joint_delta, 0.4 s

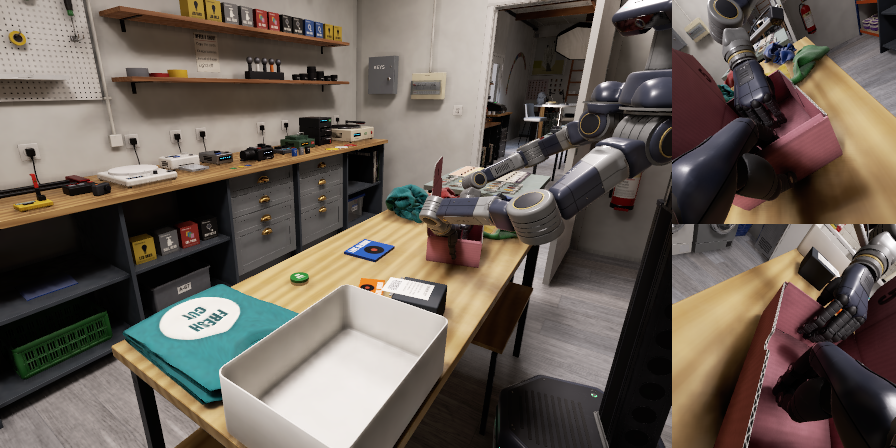R joints 49 62 -107 86 91 -44 -49, 443 -92 816, 1 1 -100, 20 98 1, 0, tips 12 44 123, 20 49 124, 4 50 124, -12 51 121, -28 53 109. L joints 33 60 -92 64 112 -64 -73, 460 43 839, -18 -16 -97, 4 98 -17, 18, tips 15 -37 125, 21 -69 125, 4 -70 126, -12 -68 121, -28 -65 109. Torso joints 615. Base. Camera 384 1221 1336, 36 -87 -33, -93 -38 -1

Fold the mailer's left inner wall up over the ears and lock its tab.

R499492494486496503489501t505516494i499491496m501496498r500500500l500500500 L498500501497501500501482t504468484i500518495m501511497r500504499l501500500 T499 B500500500
